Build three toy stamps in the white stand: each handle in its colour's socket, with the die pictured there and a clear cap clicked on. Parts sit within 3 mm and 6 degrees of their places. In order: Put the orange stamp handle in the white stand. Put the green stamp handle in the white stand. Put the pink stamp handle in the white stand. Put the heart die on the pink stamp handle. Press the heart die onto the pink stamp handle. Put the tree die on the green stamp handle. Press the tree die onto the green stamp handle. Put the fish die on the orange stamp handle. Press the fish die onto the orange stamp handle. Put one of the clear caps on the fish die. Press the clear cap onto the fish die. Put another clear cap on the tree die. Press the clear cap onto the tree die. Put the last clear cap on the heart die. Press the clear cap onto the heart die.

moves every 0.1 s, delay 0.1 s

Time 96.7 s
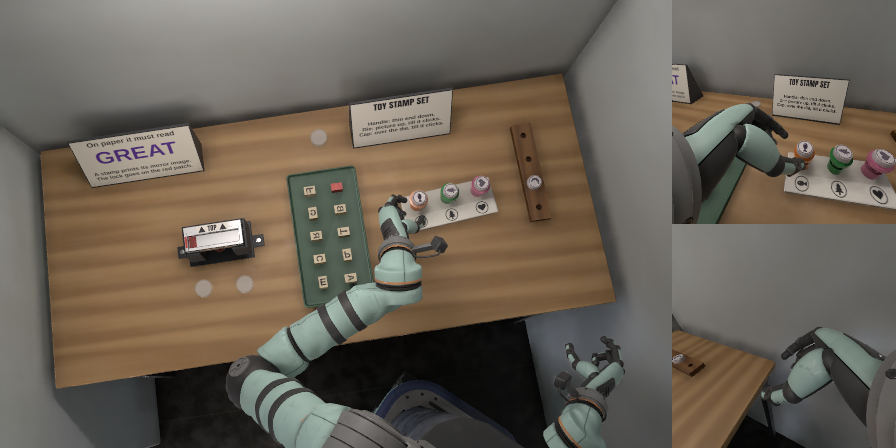C577 R598817269484571569597500523032t513509604i512570606m506537562e609818171 L522825328551573544569495428022t513485605i512437605m505464562e456801247

B494512557
B494512558
B494511550
B496508535
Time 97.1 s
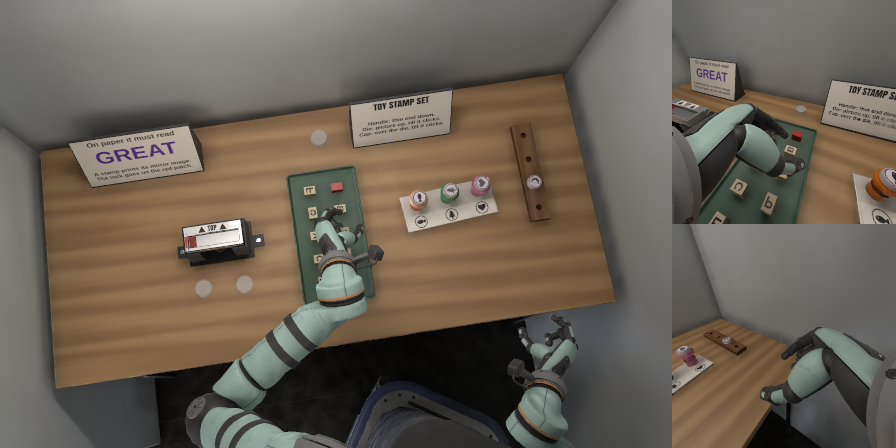C577 R577816276473571565592500539032t513509604i512570606m506537562e605818182 L492825322544573552580495440022t513485605i512437605m505464562e442801232

B498503517
hold
hold
hold
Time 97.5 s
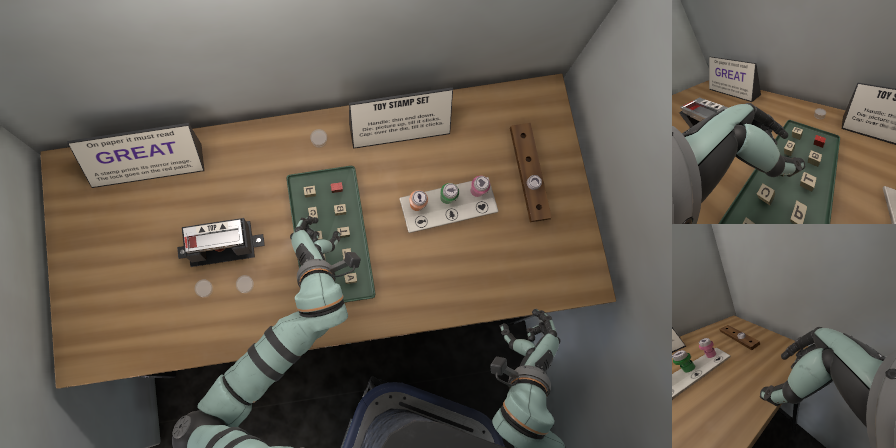C577 R574816277471571564591500541032t513509604i512570606m506537562e604818184 L488825320542573554582495442022t513485605i512437605m505464562e440801228

hold
hold
hold
hold
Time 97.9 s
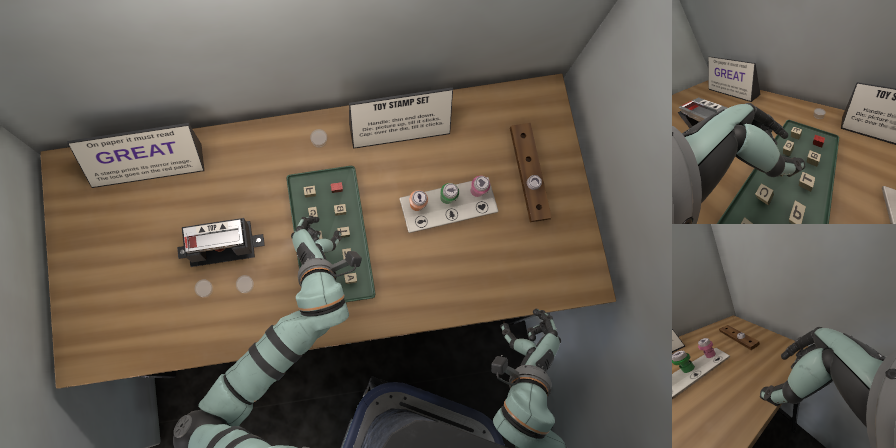C577 R574816277471571564591500541032t513509604i512570606m506537562e604818184 L488825321542573553582495442022t513485605i512437605m505464562e440801228

hold
L491494494500499501500t500504500i500495500
L479490487500498501500t500510500i500490500
L468489481500496501500t500511500i500489500
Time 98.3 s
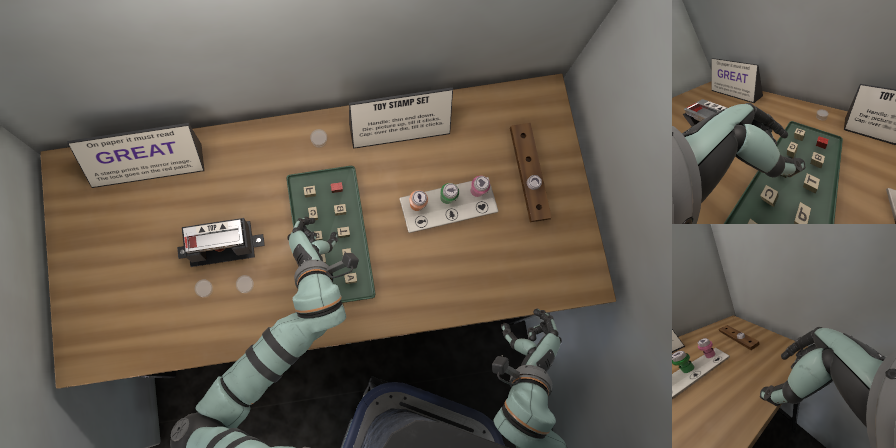C577 R574817277471571564591500541032t513509604i512570606m506537562e604818184 L483823318541574554582496444028t513488605i512432605m505464562e437799225

L460489476500495502500e475479471
L456491474500495502500
L455494474499495502500t500501500
L454496474499495502500e481470463
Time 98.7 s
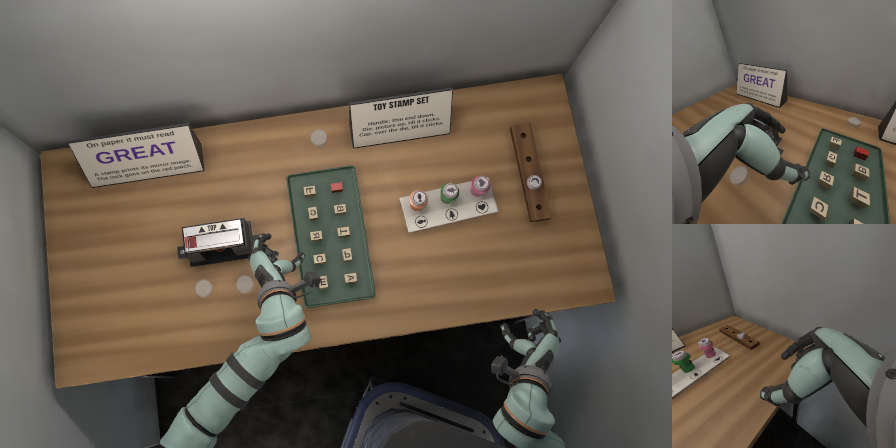C577 R574816277471571564591500541032t513509604i512570606m506537562e604818184 L464820308535575556586497450039t513496605i512425605m505464562e426788211

L454499474500495502500e484469463
L454501474500495503500e489471464
L455504474500495503500e493474466
L457512475500495502500
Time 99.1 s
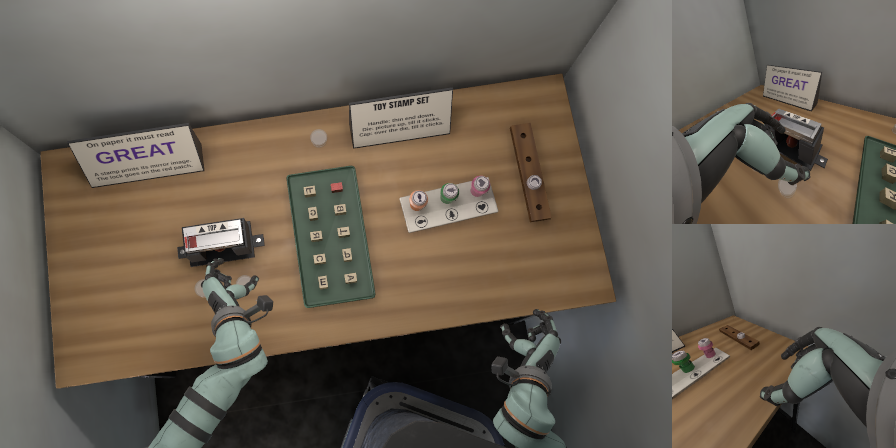C577 R574816277471571564591500541032t513509604i512570606m506537562e604818184 L443821297529576558590500456039t513496605i512425605m505464562e420775195

L461523478499494502500
L468531483499495503500
L475536487500496502500e511513491
L486531495500497501500e509515499
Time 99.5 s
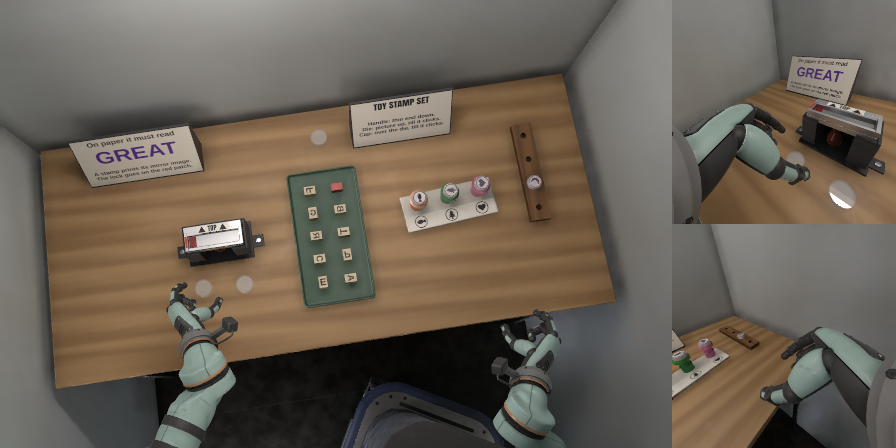C577 R574816277471571564591500541032t513509604i512570606m506537562e604818184 L428834290523577560593502462039t513496605i512425605m505464562e424776187

L497523502e507515504
L501512504
hold
hold
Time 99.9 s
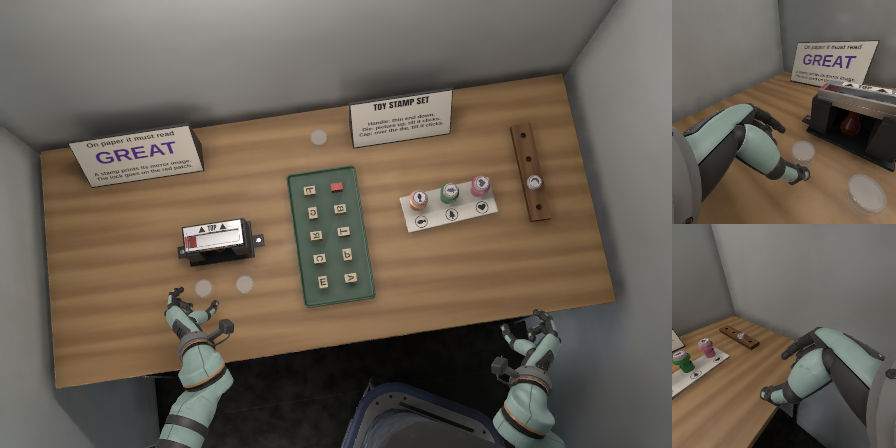C577 R574816277471571564591500541032t513509604i512570606m506537562e604818184 L426841290522577559593502463039t513496605i512425605m505464562e426780188

L501498499
L501499500t500498500i500504500
L502503503t500496500i500506500
L503507507i500506500
L504509508t500497500i500506500
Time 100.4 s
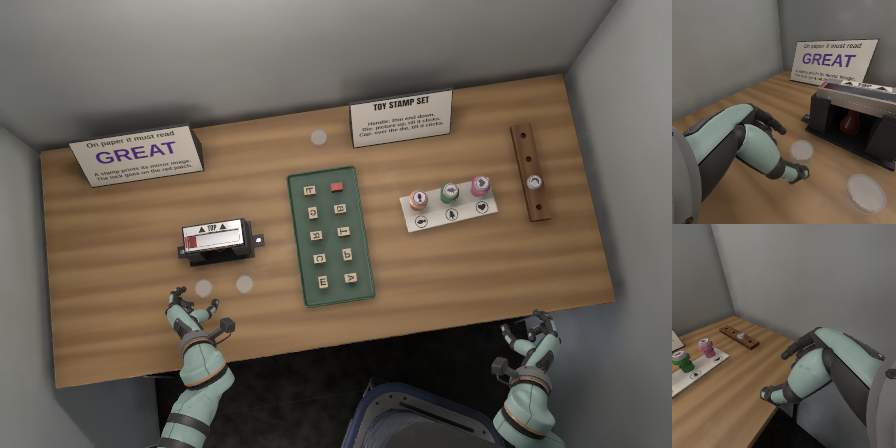C577 R574816277471571564591500541032t513509604i512570606m506537562e604818184 L427843292522577560593502463033t513493605i512430605m505464562e426782190

L504509508t500497500i500505500
L503507506t500497500i500505500
L502504503t500497500i500505500
L501501501t500496500i500504500
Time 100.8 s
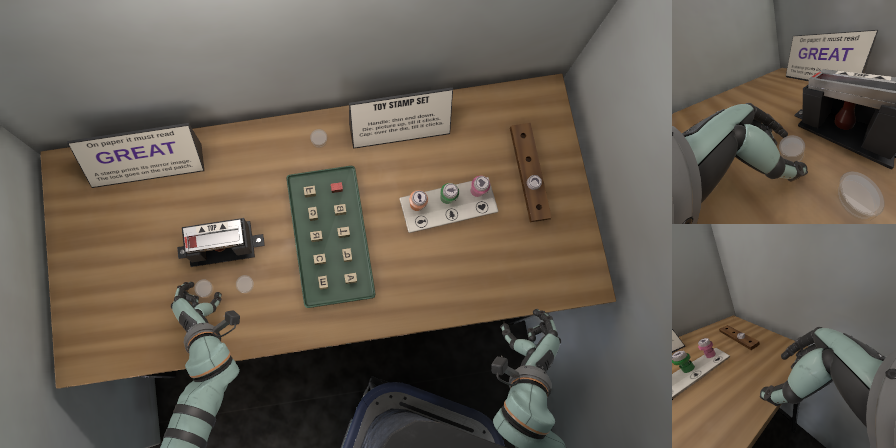C577 R574816277471571564591500541032t513509604i512570606m506537562e604818184 L428847295522577559593502463027t513490605i512436605m505464562e428786192

Lt500496500i500505500
Lt500496500i500504500
Lt500495500i500504500
Lt500495500i500504500
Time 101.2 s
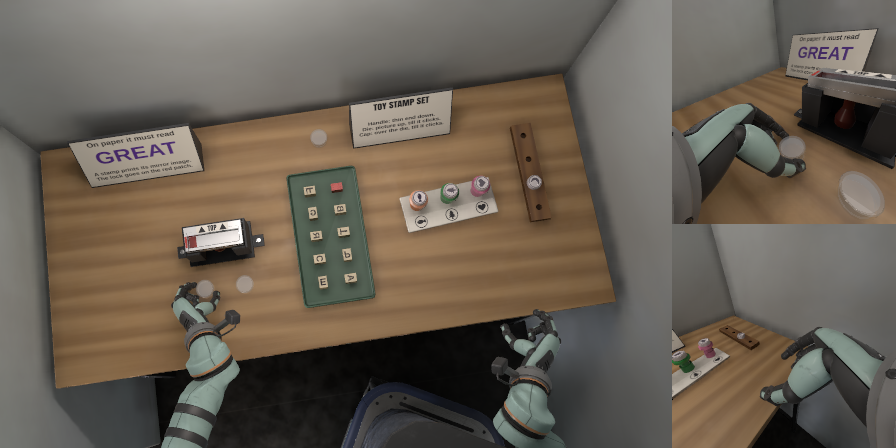C577 R574816277471571564591500541032t513509604i512570606m506537562e604818184 L428847295522577559593502463020t513485605i513441605m505464562e428786193

Lt500499500i500501500
Lt500494499i501506499m500500499
L501497500t501488498i502512497m500500497
L502486500t501485497i502515496e495493500
L505474501m500500497e491487500
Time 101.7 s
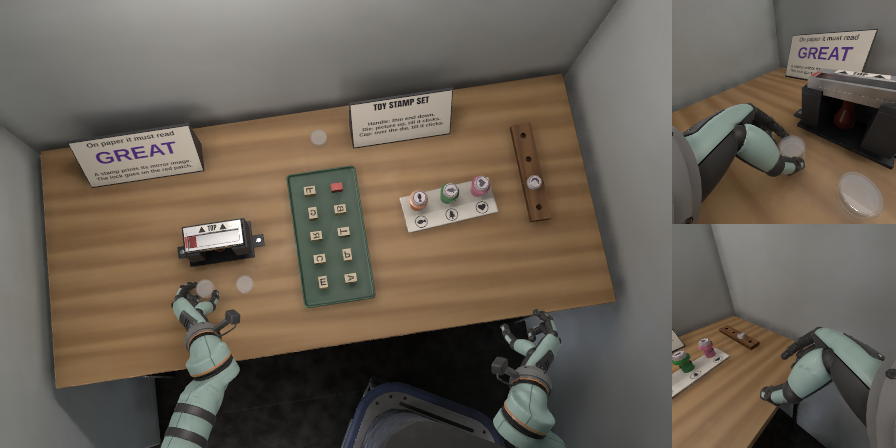C577 R574816277471571564591500541032t513509604i512570606m506537562e604818184 L428845295521578559593502463018t513484605i513442605m505464560e427785193

L513463505500501500500t501484497i501515496m500500497e489485502
L522456509500502500500e489487506
L531457512500503500500i502515496m500500497e492494512
L537462515500503500500e497503518
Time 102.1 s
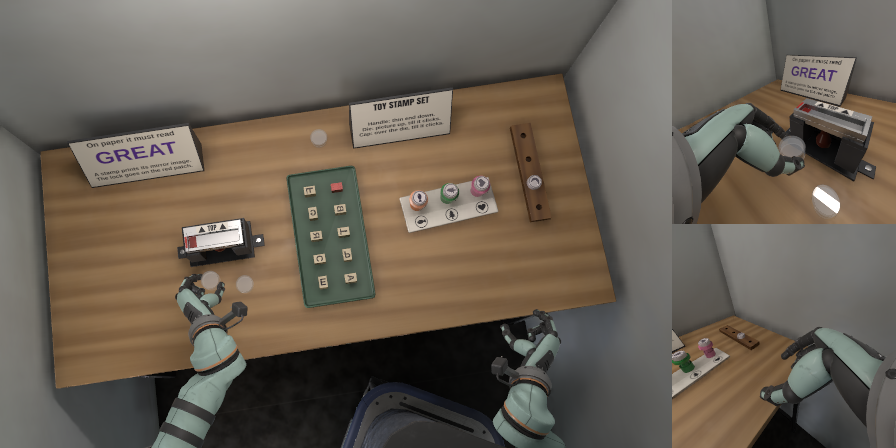C577 R574816277471571564591500541032t513509604i512570606m506537562e604818184 L437828298523578559592502461018t513484605i512442605m505464557e423780195

L543473519500504500500e503515526
L548485521500504500500m500500498e510525531
L550494521500503500500e517531534
L551496521500503500500e522532535
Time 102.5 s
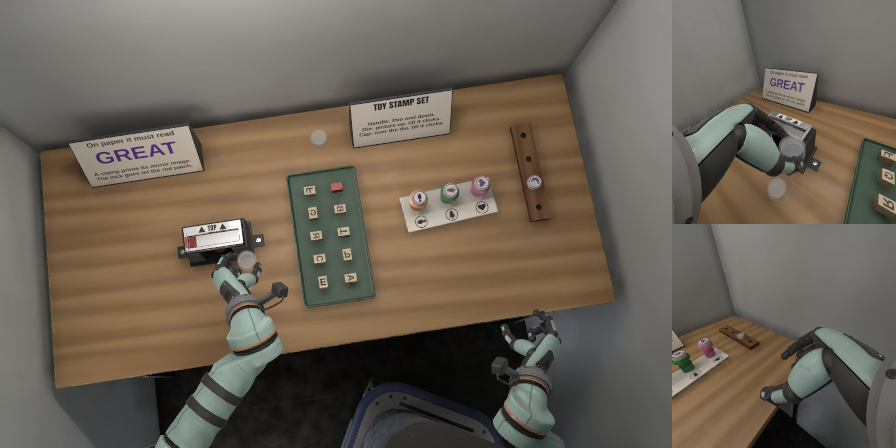C577 R574816277471571564591500541032t513509604i512570606m506537562e604818184 L457820307525578557590503457018t513484605i513442605m505463554e428790208

L551498521500504500500m500499499e526531536
L551499521500504500500e530528536
L551499521500503500500e533525535
L551498520501503500500e535521534
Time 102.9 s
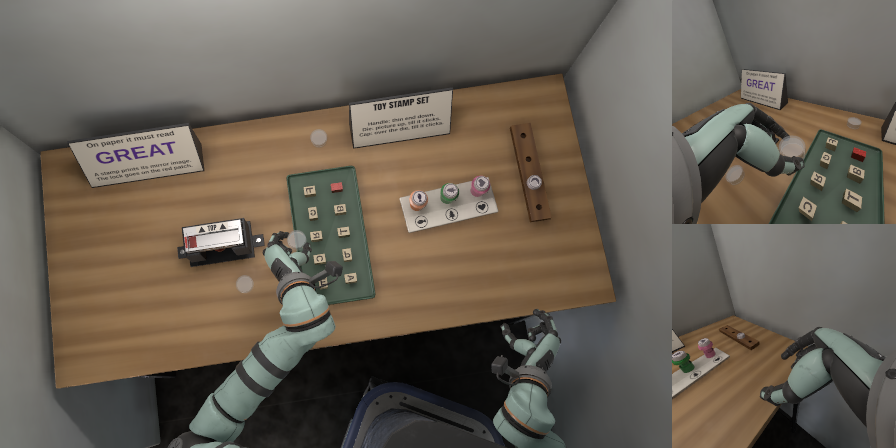C577 R574816277471571564591500541032t513509604i512570606m506537562e604818184 L480820316528578556588503452018t513484605i513442605m505463553e441803224

L551498520501504499500e536518533
L551498520500504499500e537514533
L551498520500504500500e538510532
L551498520500504500500e538506531
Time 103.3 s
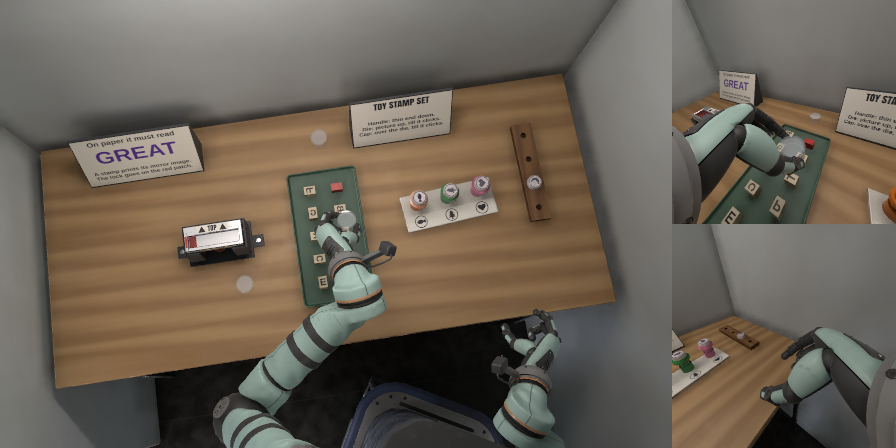C577 R574816277471571564591500541032t513509604i512570606m506537562e604818184 L502820325531578555585503448018t513484605i513442605m505463553e458809239

L551500520500503500500e538502530
L550501520500503499500e537499528
L547506519500503499500e533497524
L542513516500503500500e528496521
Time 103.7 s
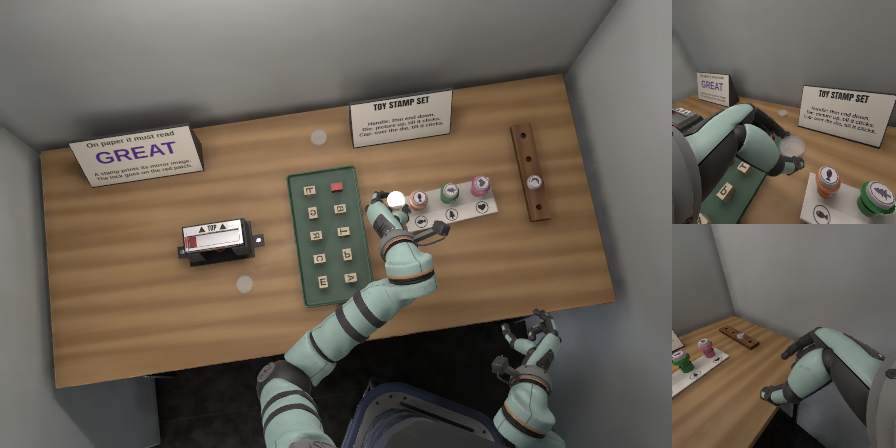C577 R574816277471571564591500541032t513509604i512570606m506537562e604818184 L525822334533578553583503444018t513484605i513442605m505463553e475809251

L527518510
L511519504501501499500
L502512500
hold
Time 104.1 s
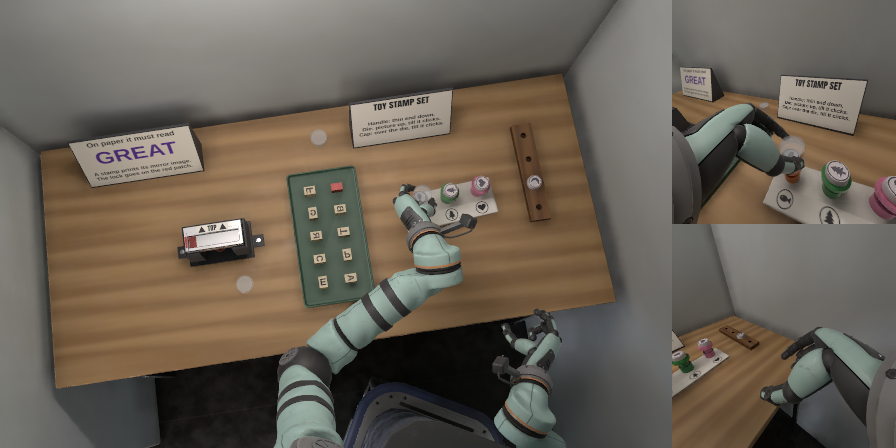C577 R574816277471571564591500541032t513509604i512570606m506537562e604818184 L533830337534577553582503442018t513484605i513442605m505463553e480809254

hold
hold
hold
hold
hold
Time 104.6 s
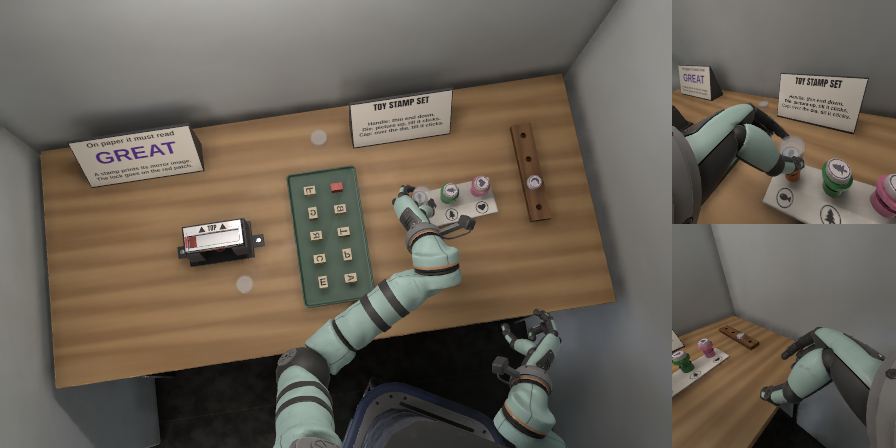C577 R574816277471571564591500541032t513509604i512570606m506537562e604818184 L532830337535577553582503442018t513484605i513442605m505463553e479809254

L499499499
hold
hold
hold
L499499499499500499500
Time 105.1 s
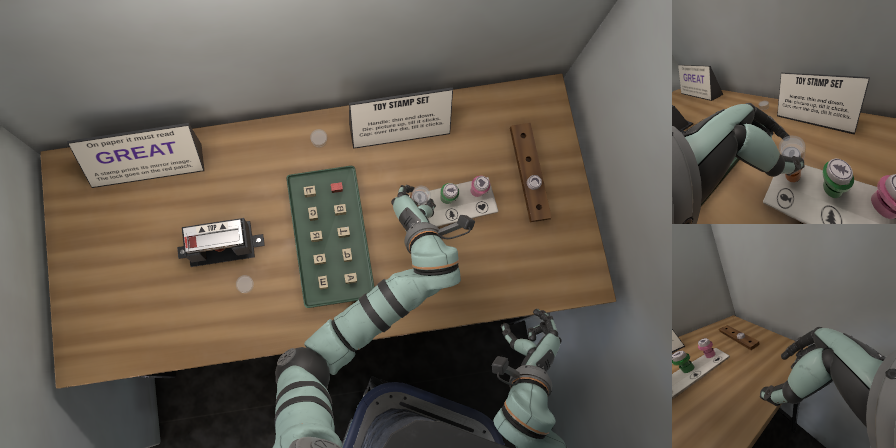C577 R574816277471571564591500541032t513509604i512570606m506537562e604818184 L532830337535577553582503442018t513484605i513442605m505463553e479809254

L498501499498501498500
L499503499
L499505499499500499500
L500507499
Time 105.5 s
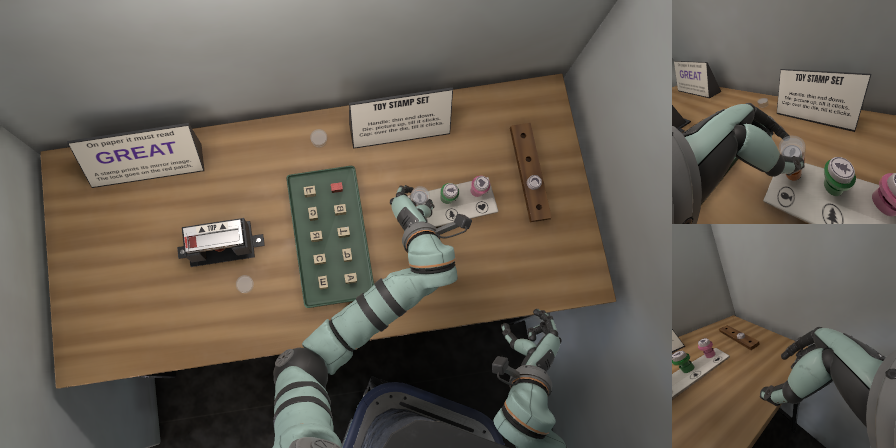C577 R574816277471571564591500541032t513509604i512570606m506537562e604818184 L531832337537578551581500442018t513484605i513442605m505463553e478809253

L500506498
L500503498
L500500499
hold
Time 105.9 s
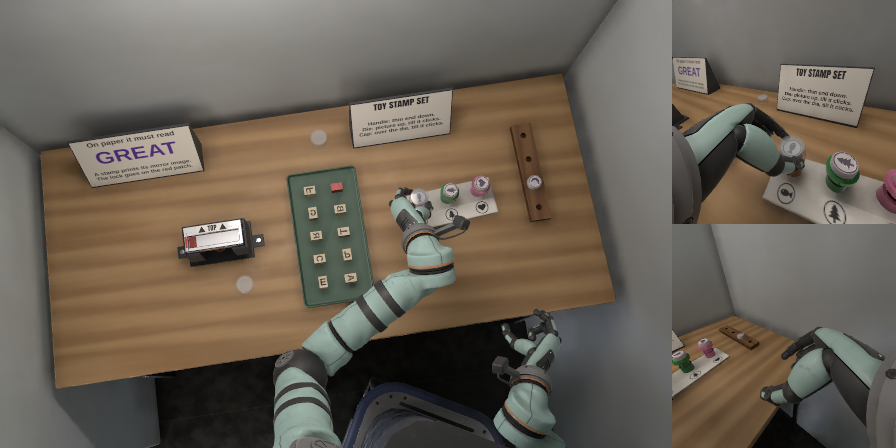C577 R574816277471571564591500541032t513509604i512570606m506537562e604818184 L531834337537578551581499442018t513484605i513442605m505463553e478809253

hold
L500498499t501492499i501508499
Lt499500500i500501500
Lt500501500i500499500
L501498499t500502500i500499500
Lt500502500i500498500
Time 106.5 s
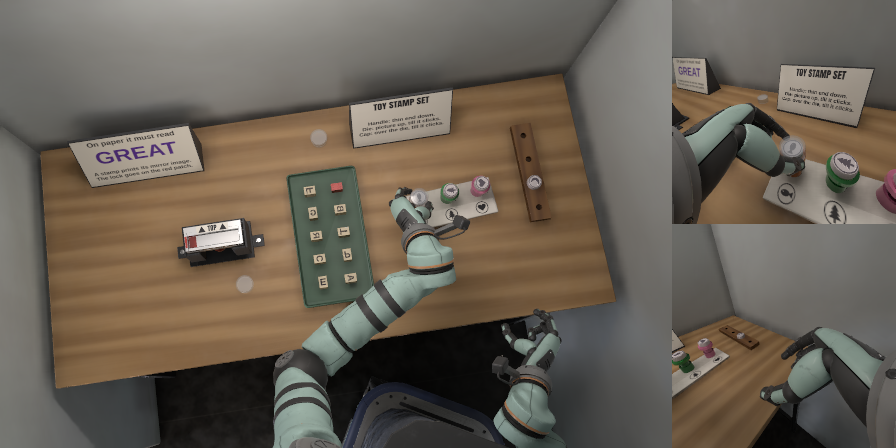C577 R574816277471571564591500541032t513509604i512570606m506537562e604818184 L531834337537578551581499442021t513485605i513441606m505463553e478809253

L500498500t500502500i500497500
Lt500504500i500493500m500501503
L500496499t500502500m500500505
L502489497m500500505
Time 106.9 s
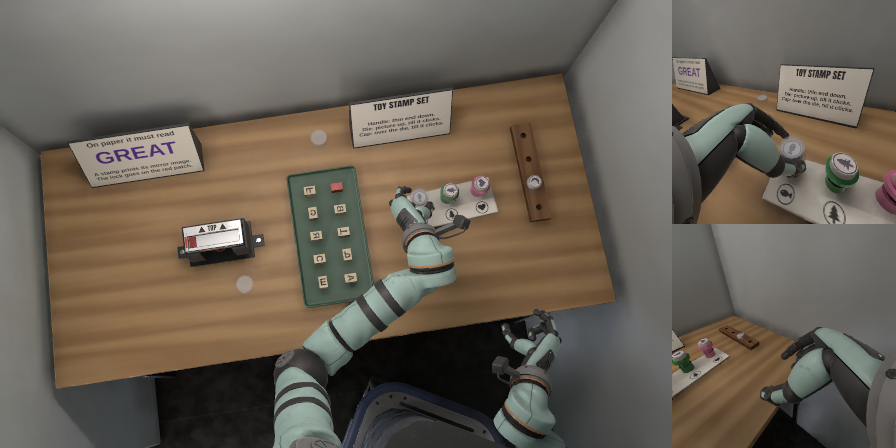C577 R574816277471571564591500541032t513509604i512570606m506537562e604818184 L531834337537578551581499442026t512488605i513436606m505463555e478809253

L506483495i500499500m500500505e504499502
L513488491t500499500m500500504
L517497488
L512504491m500500502
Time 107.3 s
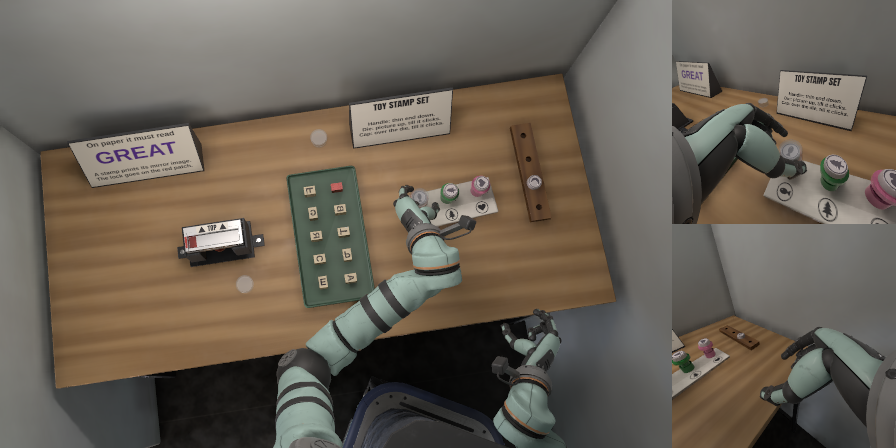C577 R574816277471571564591500541032t513509604i512570606m506537562e604818184 L535829334537578551581499442027t512488605i513433606m505463561e482810252

L504509495
L500511497
L499514498
L500513499
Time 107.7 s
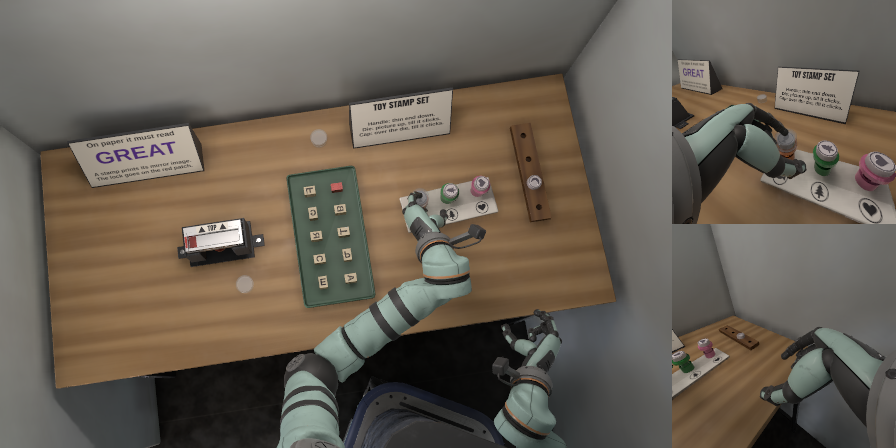C577 R574816276471571565591500541032t513509604i512570606m506537562e604818184 L537831332536577552582501442028t512488605i516432606m505463562e482810251

hold
L500511502i495505500
L500510503
L500503503i493507500
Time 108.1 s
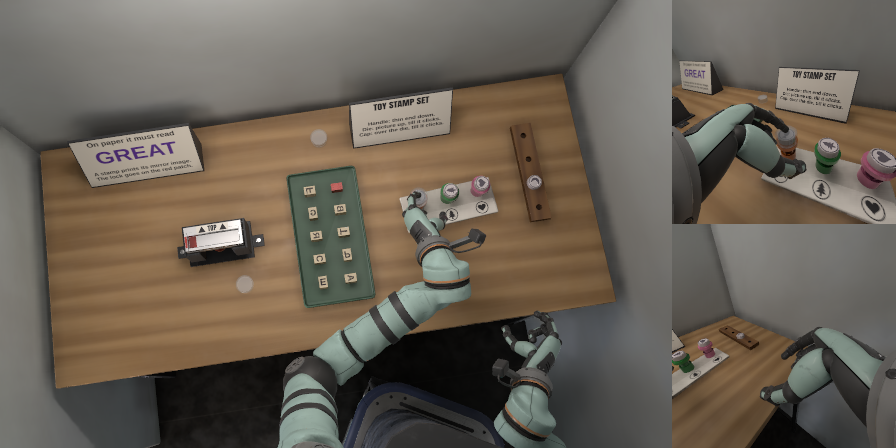C577 R574816276471571565591500541032t513509604i512570606m506537562e604818184 L537832332536577553581502442029t512488605i518429606m505463562e482810251

L500496502i493508499e500499503
L498488498i494507499e499499501
L495481493i496505499e498501496
L494480491i500499500
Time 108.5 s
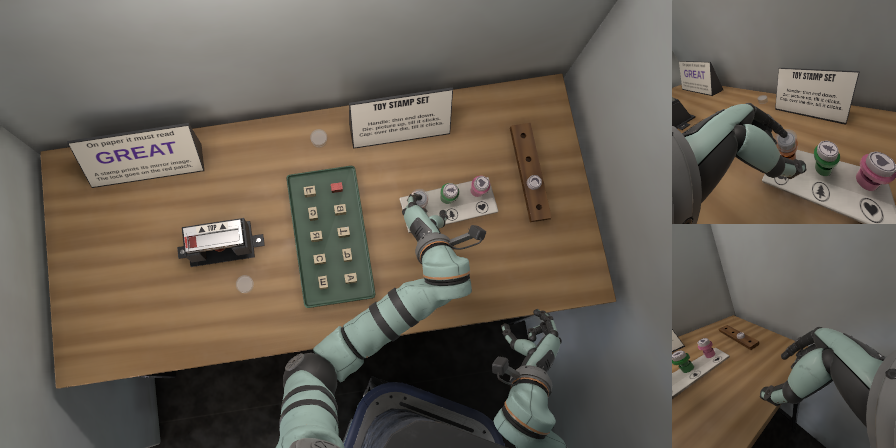C577 R574817277471571564591500541032t513509604i512570606m506537562e604818184 L537829332536578551581500442026t512488605i511436605m505463562e482810251

L495485491i501498500
L497491494i501497500
hold
hold
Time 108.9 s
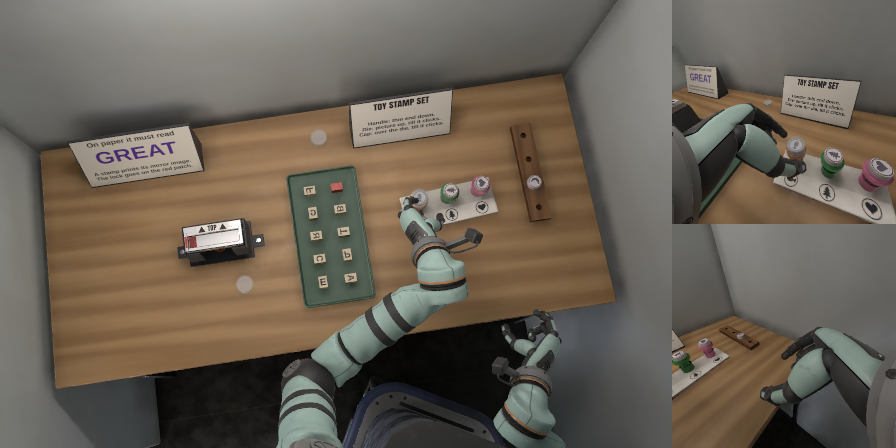C577 R574816277471571564591500541032t513509604i512570606m506537562e604818184 L535824329537578551581500442027t512488605i512434605m505463562e481811249

hold
L495490496t500503499i500498500
L487483492t500508499i500492500
L472490487501501501500t500508500e475502488
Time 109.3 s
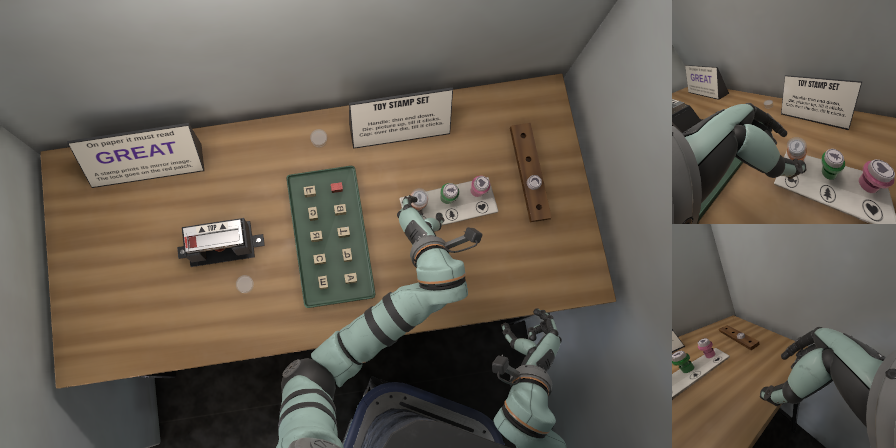C577 R574816277471571564591500541032t513509604i512570606m506537562e604818184 L533821328537578551581499442029t512489604i512432605m505463562e480811248

L458502482501502501500e457500480
L452507479500502500500e450497474
L450508478500502500500e449492472
L450508478e448487470
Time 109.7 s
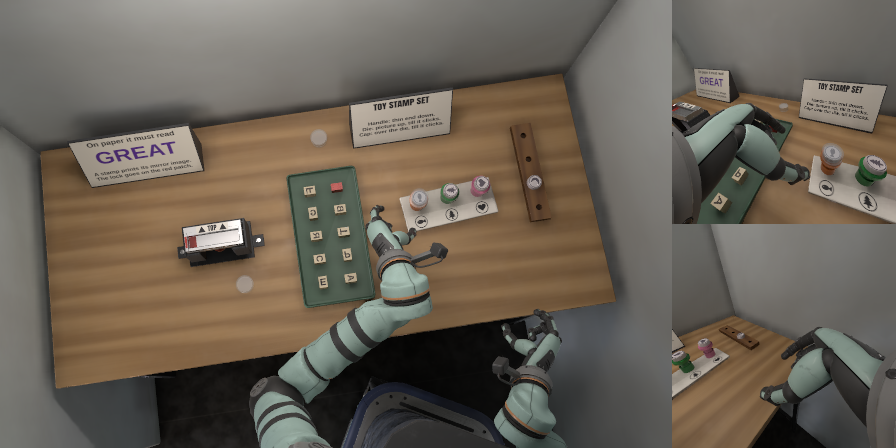C577 R574816277471571564591500541032t513509604i512570606m506537562e604818184 L515822321538578550580500440039t512496605i512426605m505463562e459810237

L451507479500502501500e449481469
L451508478500502501500e450474469
L451508478e452469468
L451507478501502501500e456464468
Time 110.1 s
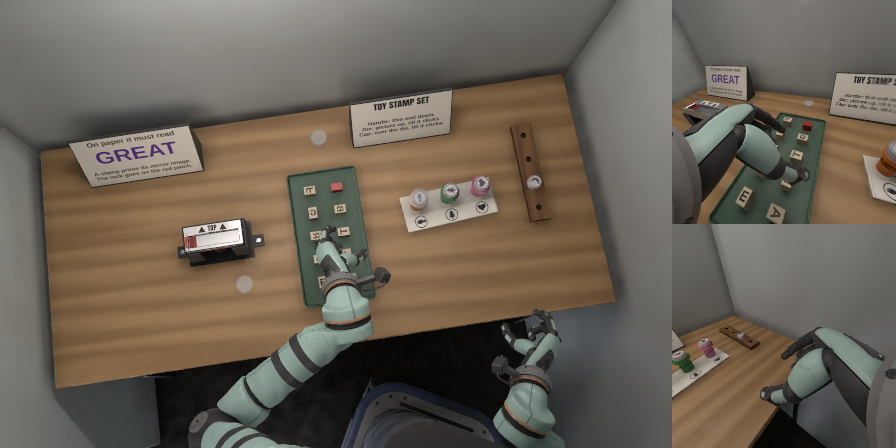C577 R574816277471571564591500541032t513509604i512570606m506537562e604818184 L492826312539578549578501437039t512496605i512425605m505463562e437799224

L451507478e460461468
L451507478500502501500e466459469
L451507479e473459470
L451507479500501500500e479459471
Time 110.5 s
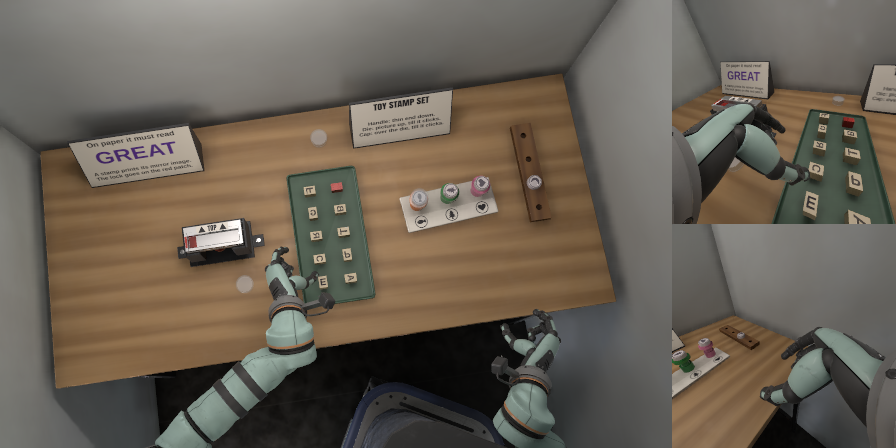C577 R574816277471571564591500541032t513509604i512570606m506537562e604818184 L470830303540578548576502435039t512496605i512425605m505463562e421781210

L452508479501502500500e485463472
L453510480501502501500e492473473
L458512482500501501500e500488473
L475516491e506506483
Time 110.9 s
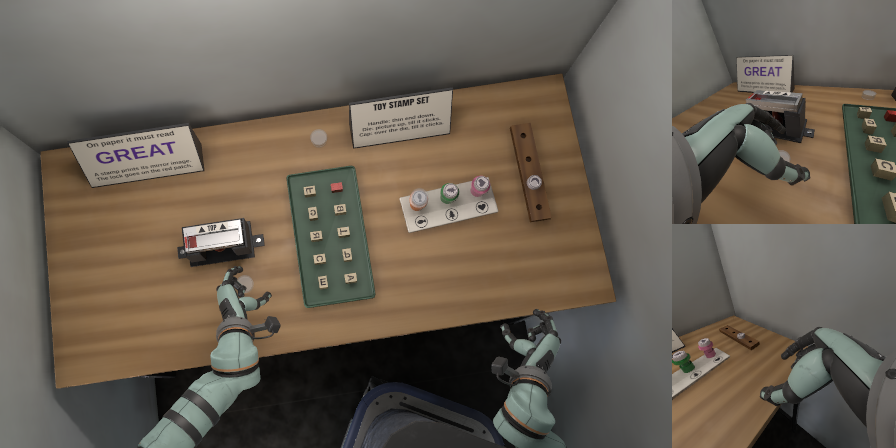C577 R574816277471571564591500541032t513509604i512570606m506537562e604818184 L449835294541578547574502433039t512496605i512425605m505463562e417769198

L493518499e508516496
L501512502
hold
hold
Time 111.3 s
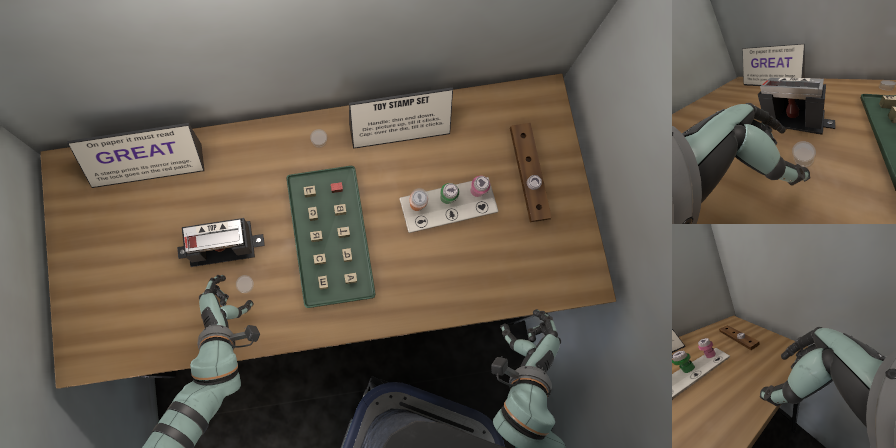C577 R574816277471571564591500541032t513509604i512570606m506537562e604818184 L444841293541578547574502433039t512496605i512425605m505463562e419773197

L501498500
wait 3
L501498500
hold
L501498500
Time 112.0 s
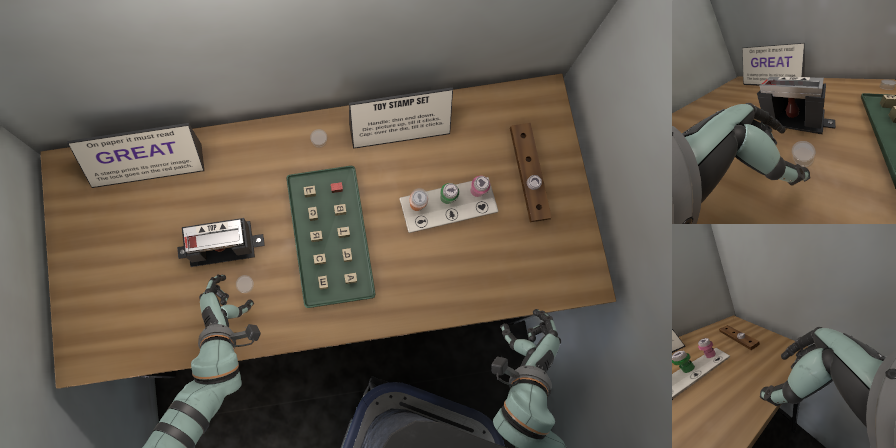C577 R574816277471571564591500541032t513509604i512570606m506537562e604818184 L445841294541578548574502433039t512496605i512425605m505463562e419773197

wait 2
L503503502t500496500i500506500
L505508505
L506510506t500496500i500506500
L506510506500501500500t500497500i500506500
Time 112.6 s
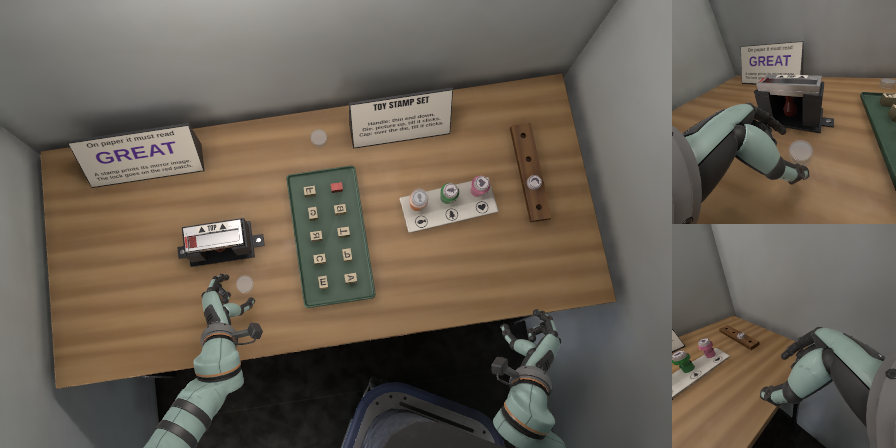C577 R574816277471571564591500541032t513509604i512570606m506537562e604818184 L446844295541578548574502433034t512493605i512430605m505463562e420777199

L506507505t500497500i500505500
L504504503t500497500i500505500
L502501501t500496500i500505500
Lt500496500i500505500
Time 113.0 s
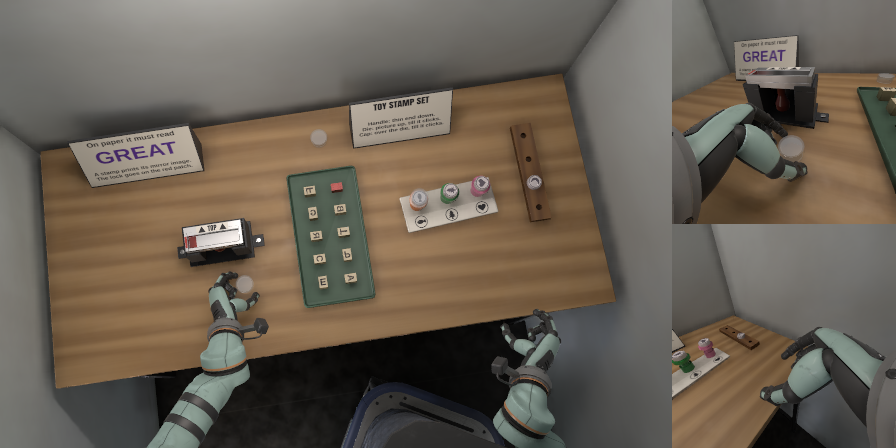C577 R574816277471571564591500541032t513509604i512570606m506537562e604818184 L448847297541578547573502432027t512490605i512436605m505463562e422780200

Lt500496500i500505500
Lt500495500i500505500
Lt500495500i500505500
Lt500499500i500501500
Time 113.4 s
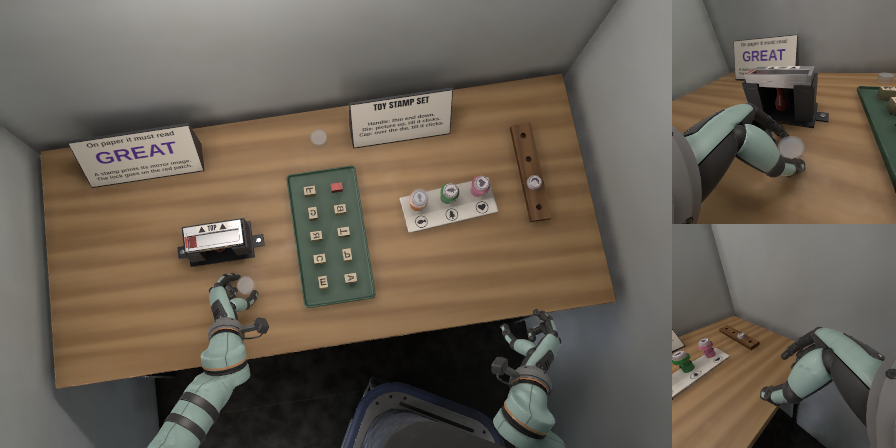C577 R574816277471571564591500541032t513509604i512570606m506537562e604818184 L448847297541578547573502432021t512486605i512441606m505463562e422780200

Lt501494499i501506499m500500499
L501496500t501488498i502512497m500500497
L502486500t501485497i502515496
L504475501m500500497e491484503
L512465505t501484497i502516496m500500497e488480508
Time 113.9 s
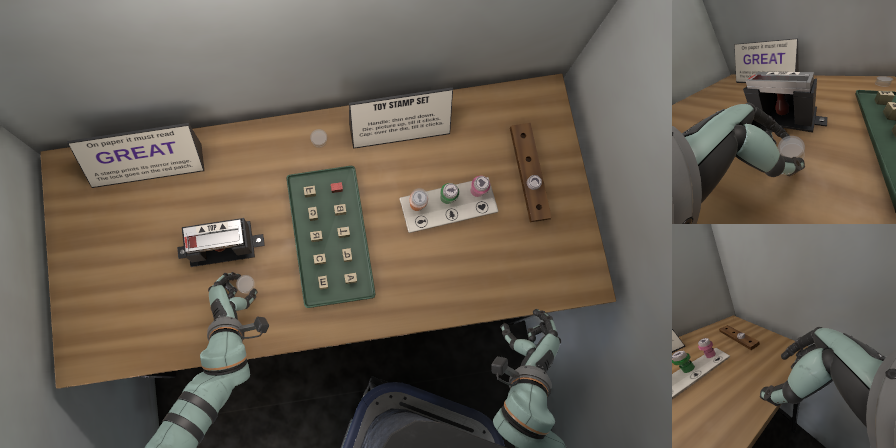C577 R574816277471571564591500541032t513509604i512570606m506537562e604818184 L448842297541578547573502432019t513484605i513443605m505463559e420776201

L521458509500501500500e488480513
L529457512500502500500m500500497e491486519
L534462515e496496524
L541473518501502500500e502510530
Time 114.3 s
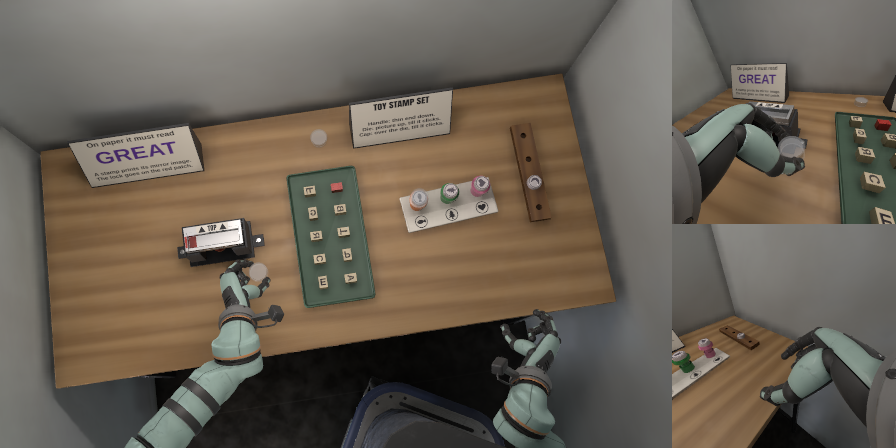C577 R574816277471571564591500541032t513509604i512570606m506537562e604818184 L460824302542578547572502431019t513484605i513443606m505463556e416770209

L546483520i502515495m500500498
L548491522500502500500
L549496522
L550498521500502500500m500499498e529535538
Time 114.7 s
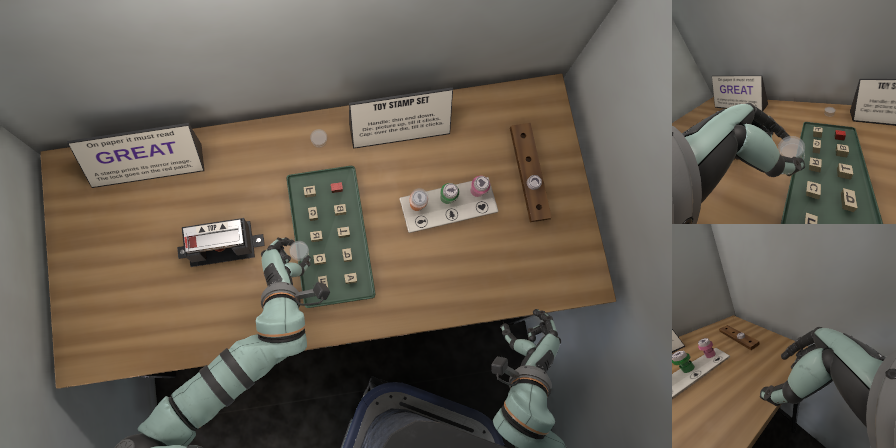C577 R574816277471571564591500541032t513509604i512570606m506537562e604818184 L480820312543578546571503429019t513484605i513443605m505463554e424785224

L550498521500502500500e532531538
L550498522500502499500e536528536
L549498521500502499500e539525533
L549498521500502500500e541521532
